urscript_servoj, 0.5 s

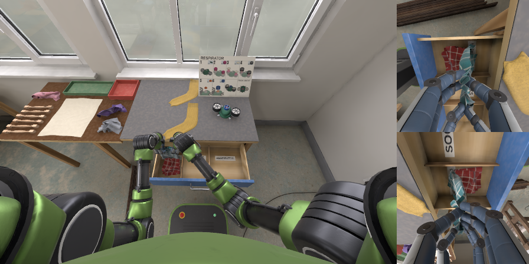R joints -42 8 98 -12 -62 -133, 469 148 831, -1 35 -94, -100 -7 -1, 0, tips 0 -8 144, 12 3 146, -12 3 147. L joints 4 -8 116 11 -69 169, 472 218 822, 0 -6 -100, 99 -14 1, 0, tips 0 9 146, 12 -3 146, -12 -3 147. Torso joints 609. Base. Head 0 57. Camera 102 1 1601, 54 0 -84, 0 -100 0
servoj([-0.7269, 0.1372, 1.7069, -0.2092, -1.0879, -2.3300]) # right
rq_move(255) # right
set_thumb([0.000, -0.008, 0.144]) # right
set_index([0.012, 0.003, 0.146]) # right
set_middle([-0.012, 0.003, 0.147]) # right
servoj([0.0632, -0.1442, 2.0318, 0.1924, -1.2021, 2.9523]) # left
rq_move(255) # left
set_thumb([0.000, 0.009, 0.146]) # left
set_index([0.012, -0.003, 0.146]) # left
set_middle([-0.012, -0.003, 0.147]) # left
set_torso([0.609])
set_base([0.000, 0.000, 0.0000])
set_head([0.0017, 0.9992])

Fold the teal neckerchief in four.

servoj([-0.7418, 0.1173, 1.7304, -0.2042, -1.1018, -2.3164]) # right
set_thumb([0.000, 0.003, 0.139]) # right
set_index([0.012, -0.004, 0.142]) # right
set_middle([-0.012, -0.006, 0.142]) # right
servoj([0.0651, -0.1742, 2.0596, 0.1859, -1.2099, 2.9491]) # left
set_thumb([0.000, -0.020, 0.129]) # left
set_index([0.012, 0.017, 0.135]) # left
set_middle([-0.012, 0.018, 0.135]) # left
set_base([0.000, 0.000, -0.0001])
